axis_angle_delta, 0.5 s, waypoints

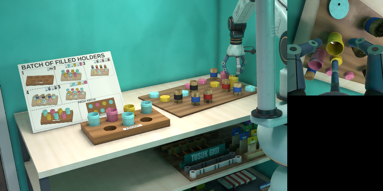R 576 -224 95, 0 0 -100, -6 100 0, 66, tips 0 -41 146, 35 21 146, -36 20 147. Base. Camera -816 958 602, 86 -40 -33, -44 -90 -5

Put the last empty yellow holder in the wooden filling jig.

position: 0.6 0.4 -1.8; rotation: -0.81 -0.55 -0.21 0.2; gripper: 5.3; thumb: 0.0 0.7 0.0; index: -0.5 -0.3 0.0; middle: 0.7 -0.4 0.0
base: 0.0 0.0 0.0
